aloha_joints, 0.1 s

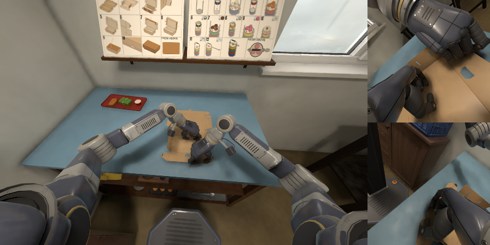R joints 37 52 -78 93 84 -90 -51, 364 -57 8, -15 -11 -98, -28 96 -7, 17, tips 17 24 107, 17 70 108, 7 43 74, -10 40 66, -21 39 60. L joints 23 60 -76 71 86 -66 -52, 502 -9 -3, 1 -2 -100, 0 100 -2, 9, tips 17 -29 106, 18 -64 108, 6 -43 74, -10 -40 66, -21 -39 60. Torso joints 514. Base. Head 4 48. Camera 110 5 574, 67 5 -74, 7 -100 0
[0.398, 1.049, -1.327, 1.236, 1.507, -1.157, -0.913, 0.10, 0.017, -0.029, 0.106, 0.018, -0.064, 0.108, 0.006, -0.043, 0.074, -0.010, -0.040, 0.066, -0.021, -0.039, 0.060, 0.640, 0.907, -1.359, 1.622, 1.468, -1.564, -0.892, 0.18, 0.017, 0.024, 0.107, 0.017, 0.070, 0.108, 0.007, 0.043, 0.074, -0.010, 0.040, 0.066, -0.021, 0.039, 0.060, 0.514, 0.000, 0.000, 0.000, 0.071, 0.836]

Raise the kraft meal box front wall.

[0.398, 1.043, -1.331, 1.230, 1.505, -1.156, -0.920, 0.11, 0.018, -0.029, 0.108, 0.018, -0.065, 0.109, 0.006, -0.043, 0.075, -0.010, -0.040, 0.065, -0.021, -0.039, 0.060, 0.617, 0.946, -1.326, 1.611, 1.501, -1.580, -0.873, 0.19, 0.016, 0.025, 0.107, 0.016, 0.071, 0.108, 0.007, 0.043, 0.074, -0.010, 0.040, 0.066, -0.021, 0.039, 0.060, 0.514, 0.000, 0.000, 0.000, 0.071, 0.836]
